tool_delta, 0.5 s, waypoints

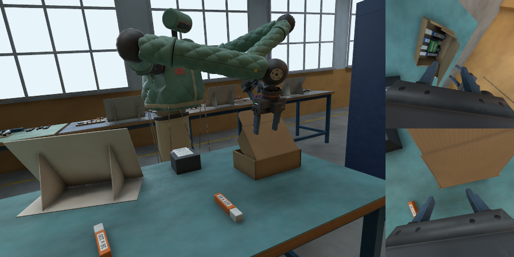R 257 199 753, -8 98 20, 93 0 36, 76. L 305 102 975, 18 76 -62, 47 -62 -63, 56. Base. Camera 1203, -2 22 97, 100 10 0

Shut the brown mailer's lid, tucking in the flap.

R506579501500512500500 L489512528507508523504 B500500501
